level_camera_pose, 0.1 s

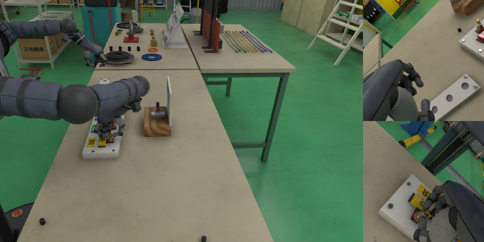R -240 581 812, -5 100 -1, -97 -5 -23, 7, tips 17 31 106, 18 63 108, 6 44 74, -10 40 66, -21 39 60. L -400 498 1286, 6 100 0, -100 5 2, 14, tips 17 -27 106, 18 -67 108, 7 -44 74, -10 -40 66, -21 -39 60. Base. Camera 621, 2 52 85, 100 -3 0
R440645453495600499403495477007t500500500i500500500m500500500r500500500l500500500 L400624571506600500400505502014t500500500i500500500m500500500r500500500l500500500 B500500500

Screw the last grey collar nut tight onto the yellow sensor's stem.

R440645453495600499402495479003t500502500i500495500r500500499l499500500 L400624571506600500400505502013i499500500
